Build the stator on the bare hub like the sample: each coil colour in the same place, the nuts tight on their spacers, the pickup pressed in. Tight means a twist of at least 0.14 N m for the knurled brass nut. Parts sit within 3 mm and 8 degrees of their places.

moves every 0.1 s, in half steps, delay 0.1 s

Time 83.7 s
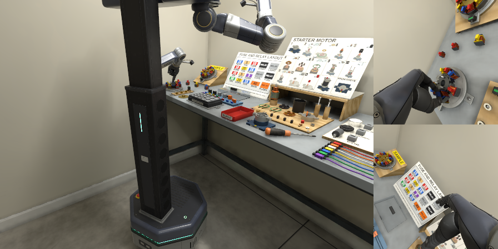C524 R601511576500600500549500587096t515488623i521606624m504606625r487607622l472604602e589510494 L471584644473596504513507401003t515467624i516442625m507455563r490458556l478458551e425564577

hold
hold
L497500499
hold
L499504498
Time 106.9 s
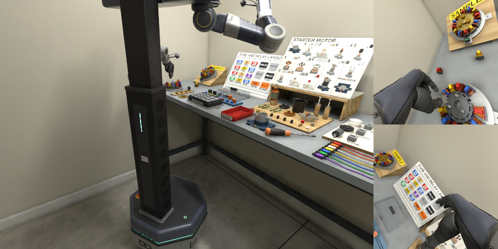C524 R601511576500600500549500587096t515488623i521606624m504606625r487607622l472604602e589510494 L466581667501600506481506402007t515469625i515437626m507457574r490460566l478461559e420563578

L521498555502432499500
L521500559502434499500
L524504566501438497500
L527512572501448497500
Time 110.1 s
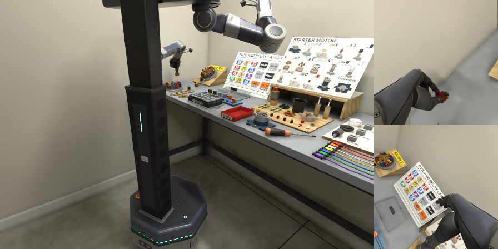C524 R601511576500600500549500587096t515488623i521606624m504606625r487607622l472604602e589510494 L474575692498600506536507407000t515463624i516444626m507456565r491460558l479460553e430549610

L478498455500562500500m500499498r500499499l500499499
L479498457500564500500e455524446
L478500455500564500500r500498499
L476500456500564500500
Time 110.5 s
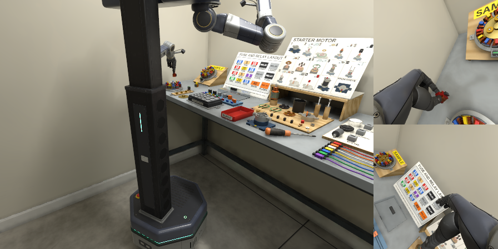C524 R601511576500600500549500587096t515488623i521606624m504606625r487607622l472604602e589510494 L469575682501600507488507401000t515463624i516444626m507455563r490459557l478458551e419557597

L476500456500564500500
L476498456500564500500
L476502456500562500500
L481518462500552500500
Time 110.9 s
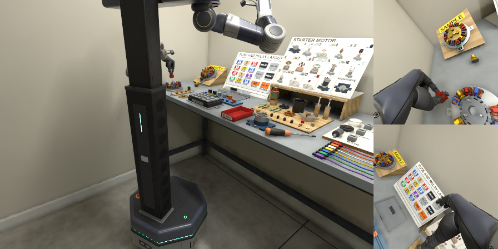C524 R601511576500600500549500587096t515488623i521606624m504606625r487607622l472604602e589510494 L464575672504600506443507418000t515463624i516444626m507455562r490457556l478458551e414560587

L487532473499538498500
L492536484498522501500
L495532494
L499520498
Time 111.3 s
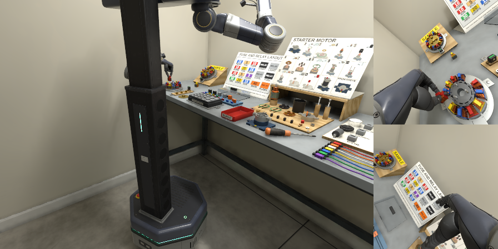C524 R601511576500600500549500587096t515488623i521606624m504606625r487607622l472604602e589510494 L462581666506600504422507438000t515463624i516444626m507455562r490457556l478458551e412561583

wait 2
L497498499
hold
L497500499
L497502499
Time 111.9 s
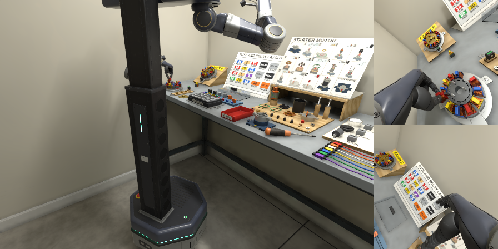C524 R601511576500600500549500587096t515488623i521606624m504606625r487607622l472604602e589510494 L462584666505600504422507438000t515463624i516444626m507455562r490457556l478458551e413561582

L497504499
L499504498
L499504498
L499504498
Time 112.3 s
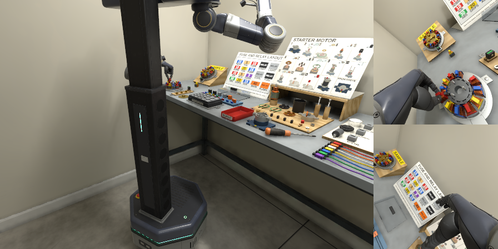C524 R601511576500600500549500587096t515488623i521606624m504606625r487607622l472604602e589510494 L462585667505600504422507438000t515463624i516444626m507455562r490457556l478458551e413561582

L499506498
L497508499
L497510499
L499510498
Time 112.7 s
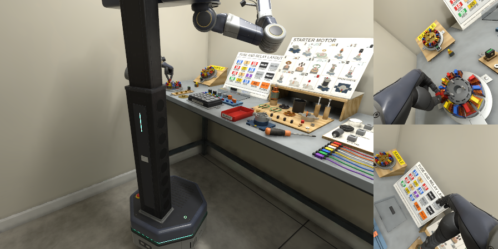C524 R601511576500600500549500587096t515488623i521606624m504606625r487607622l472604602e589510494 L462586666505600504421507438000t515463624i516444626m507455562r490457556l478458551e413562582

L499510498
L497510499
L497510499
L497508499
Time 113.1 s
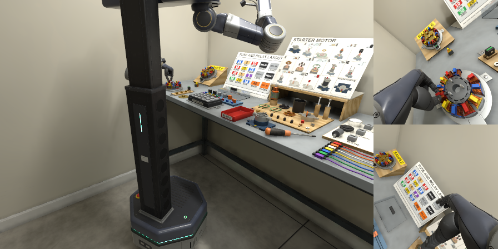C524 R601511576500600500549500587096t515488623i521606624m504606625r487607622l472604602e589510494 L462589666505600504422507438000t515463624i516444626m507455562r490457556l478458551e414562581

hold
hold
L499500498t501493498i501508498
Lt501497499i501503499
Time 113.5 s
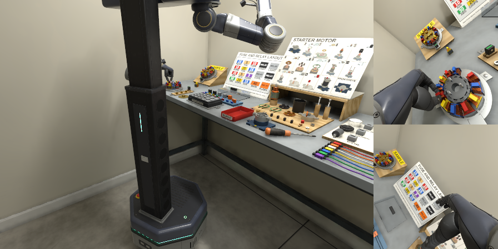C524 R601511576500600500549500587096t515488623i521606624m504606625r487607622l472604602e589510494 L462590667505600504422507438000t515463624i516444626m507455562r490457556l478458551e414562580

Lt500501500i500499500
Lt500502500i500498500
Lt500503500i499497500
hold
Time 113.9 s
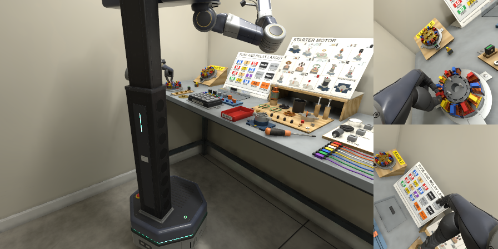C524 R601511576500600500549500587096t515488623i521606624m504606625r487607622l472604602e589510494 L462590666505600504422507438000t515464625i516443626m507455562r490457556l478458551e414562580

Lt500501500i499498500m500500501r500500501l500500501
Lm500501505r500500503l501502503
L497498499t500501500i500498500m500503506r500501503l501502505
L497486499t500505500i499494499m500501507r500502506l500501503
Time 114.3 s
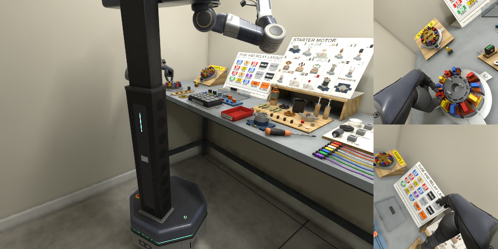C524 R601511576500600500549500587096t515488623i521606624m504606625r487607622l472604602e589510494 L462590666505600504422507438003t515466624i515440626m507456565r490457558l479459553e414562580

L499470498r500501504l500500502
L521460501i500496500m500500503r500500504l500500502e487490527
L549458505m499500502r500500502
L576472509m499500502r500500502l500500502
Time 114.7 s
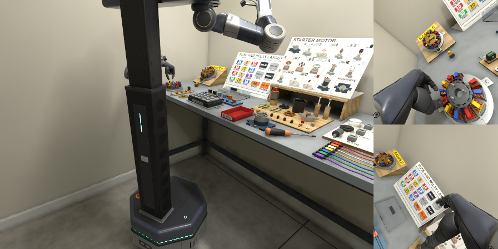C524 R601511576500600500549500587096t515488623i521606624m504606625r487607622l472604602e589510494 L465584667505600504422507438010t514471624i515435625m507457571r490459563l478460557e413561583

L594488509m500500502r500500502l500500502
L601498510m500500502r500500502
L601500510502502499500m500499502r500501501
L598502509r500501501l501501501
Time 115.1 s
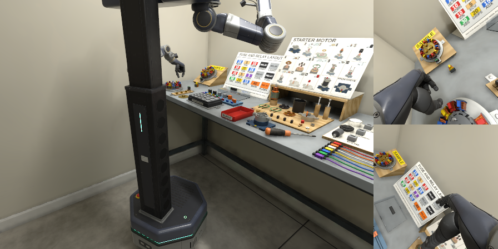C524 R601511576500600500549500587096t515488623i521606624m504606625r487607622l472604602e589510494 L486581669505600504421506439010t515471624i515434626m506457574r490459565l478460559e415557595

L594508509
L587514508
L578520508
L561520505
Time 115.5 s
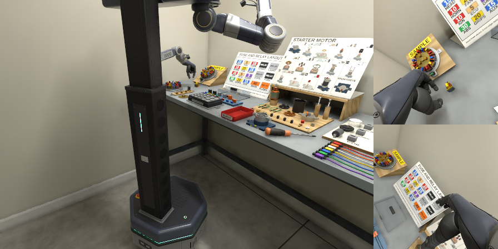C524 R601511576500600500549500587096t515488623i521606624m504606625r487607622l472604602e589510494 L507584671505600504421506439011t515471624i516434626m506456575r490460566l479461560e424553605

L540514505
L519508502
hold
hold
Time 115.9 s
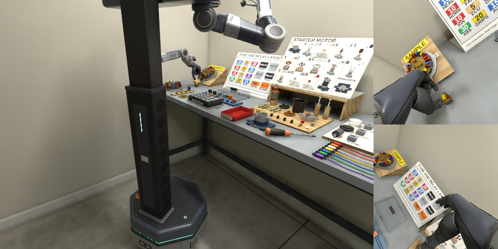C524 R601511576500600500549500587096t515488623i521606624m504606625r487607622l472604602e589510494 L516587672505600504421507439011t515471624i516434626m506456575r490460566l479461560e430550609

L496498500
hold
hold
L499514498
L498530496
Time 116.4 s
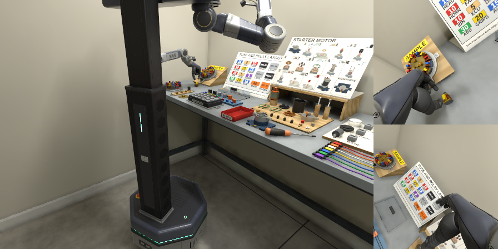C524 R601511576500600500549500587096t515488623i521606624m504606625r487607622l472604602e589510494 L515587672505600504421507439011t515471624i516434626m506456575r490460566l479461560e429550609

L498534496e499502498
L499530498t500496500i500505500
L497518499t500495500i500506500
Lt500495500i500506500
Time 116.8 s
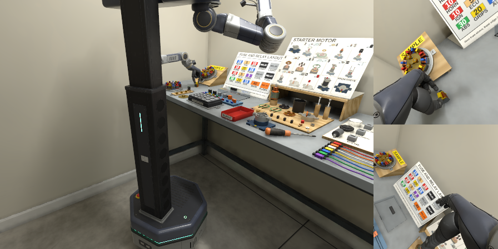C524 R601511576500600500549500587096t515488623i521606624m504606625r487607622l472604602e589510494 L516593672505600504421507439010t515470624i516435626m506456575r490460566l479461560e429551608

Lt500495500i500507500
Lt500499500i500504500
Lt501496499i501506498m500500499r500500499l500500499
Lt502491497i502509496m500500497r500500497l500500497
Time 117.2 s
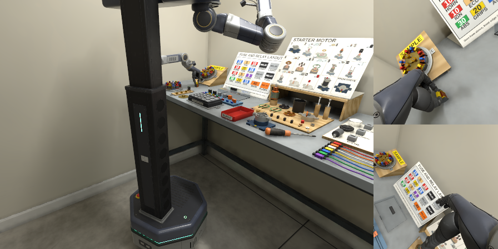C524 R601511576500600500549500587096t515488623i521606624m504606625r487607622l472604602e589510494 L516594672505600504421507439004t514467625i515441627m506456575r490460566l479461560e429551608

Lt501490497l501500497
L497496499t501489497i502509497m500500497r500500497
L497482499i501510497m500500497r500500497l501499497
L497462499m500500497
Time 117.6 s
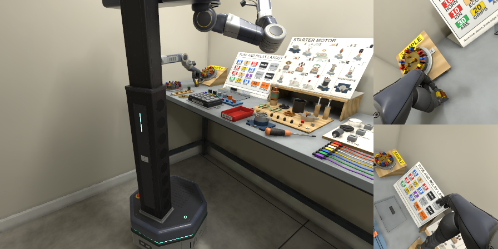C524 R601511576500600500549500587096t515488623i521606624m504606625r487607622l472604602e589510494 L516594672505600504421507439002t515466624i516442625m506456572r490460563l479461557e429551608

L497436499m500500497r500500497l500500498
L494416496500494500500m500500497r500500497l500500498
L483428488500474500500
L471454481500452500500m500500497r499499498l500499498
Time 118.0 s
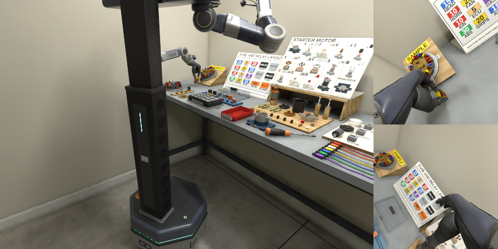C524 R601511576500600500549500587096t515488623i521606624m504606625r487607622l472604602e589510494 L515581672505600505422507438002t515466625i516442626m506456568r491460560l479461554e429549610

L464476478499440498500
L462492477500436500500m500500497r500499498e507516474
L462500477498436501500e510512479
L462500477498436501500m500499498r500499499l500499499e516510483
